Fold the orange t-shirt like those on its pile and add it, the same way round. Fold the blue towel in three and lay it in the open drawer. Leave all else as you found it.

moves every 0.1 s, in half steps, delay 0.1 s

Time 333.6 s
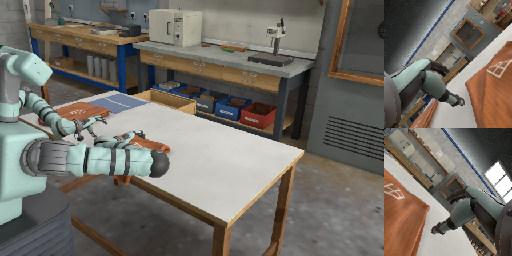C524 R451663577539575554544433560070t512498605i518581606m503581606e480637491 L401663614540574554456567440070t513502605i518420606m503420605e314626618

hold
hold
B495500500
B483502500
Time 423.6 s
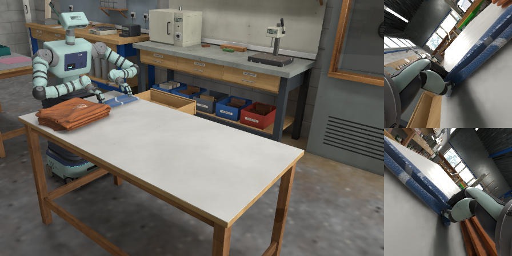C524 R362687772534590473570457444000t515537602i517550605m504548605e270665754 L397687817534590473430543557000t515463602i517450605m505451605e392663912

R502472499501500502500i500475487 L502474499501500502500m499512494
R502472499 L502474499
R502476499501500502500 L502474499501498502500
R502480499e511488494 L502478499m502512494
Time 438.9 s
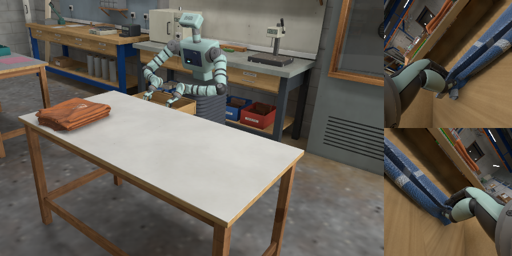C524 R424716856486597481440476423000t512536602i519548605m504549605e416674952 L469716821485597482560524577000t520463602i518450606m506457604e563673831

hold
hold
hold
R500500503 L501500501
R501502504 L501502501
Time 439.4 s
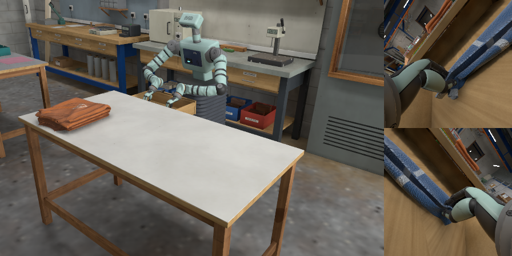C524 R425717856486597481440477423000t512536602i519548605m504549605e416674952 L470717821485597482560523577000t520463602i518450606m506457604e563673831

R503504506 L503504503
R503506506501500499500 L505506503501498499500
R503506506 L505506503
R501504504501500499500t506530482 L504506504501500499500t498471482m498508495
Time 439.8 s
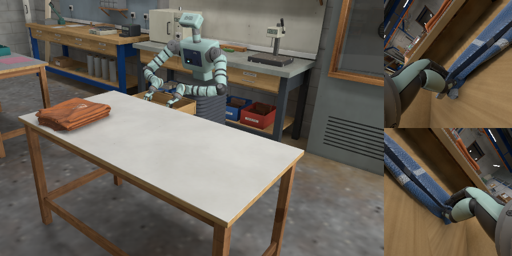C524 R425718857486597482440477423000t512536602i519548605m504549605e417675952 L470718822486597482559523577000t520463602i518450606m506457604e563674831

R501502504504500499500t504523488i498482491m500490495 L504504504502500496500t497478488i499521490m498506496
R501500504504500499500t502506498i499493498m500497499 L504502504502500496500t494495498i499510497m499500500e496494496
R503500503503500497500t501493502i499502500m500502500 L504502502503500497500t493508502i500500499m500492502
R501500504503500497500t501492502i500502500 L504502502503500497500t493509502i502501499m500493502
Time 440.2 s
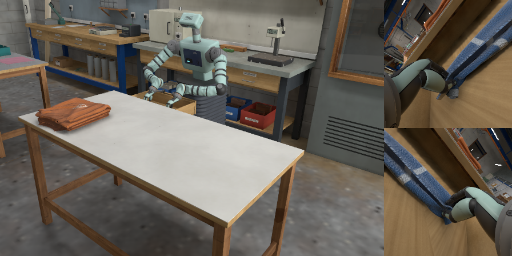C524 R425719858487598484440479423000t512536603i518549605m503549605e417675952 L470719823487598483560521577000t519463602i516450606m504456603e563674831

R501498504503500497500t501488501i499505499m501506500 L504500502504500496500t492514502i502497499m500489502
R503496503503500497500t500491501i500502500m500503501 Lt492511501i501499499m500493501
R501496501504500496500t500488500i500507500m500508501 L501498501503500497500t494514500i500494499m500489500
Rt500495500i500504500 L501496501503500497500t495510500i500496500m499493500
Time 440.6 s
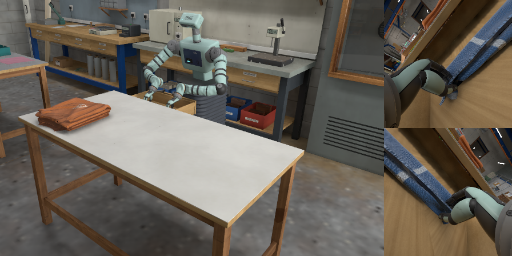C524 R426719858489598486440482422015t513526604i518554605m504553605e416674952 L471719823489598486560518578014t513474604i518447605m504447605e563673831

R501496501503500497500t500495500i499508500m500510500 L501496501504500496500t497512500i500491500m499489500
R501494501503500497500t500499500 L501494501t501503500
R501494501503500497500t500496500i499509499m501510499 L501494501503500497500t503501500i500490500m500490500
R501492501503500497500t500498500i500505500m501506500 L501494501503500497500t504500500i500491500m500494500
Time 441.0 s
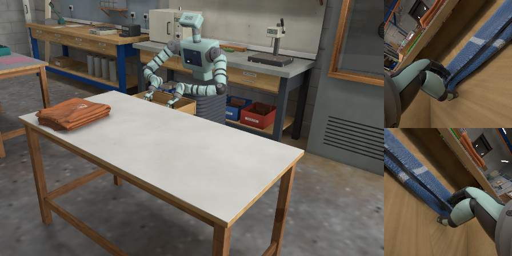C524 R426718858491599488439485422029t513519604i517561605m503561605e416674952 L471718823491599488560515578034t509485604i518440605m503437605e563673830

R501492501504500496500t500495500m500506500 L501492501504500496500t502502500i499491500m501499500
R500492503506500497500t500495500m499501501 Lt501504500i499495500m501500500
R501492501t500494500i501502500m499501500 L501492501503500497500t500504500i500499500
R501492501503500497500 L501490501503500497500t500504500m500498500
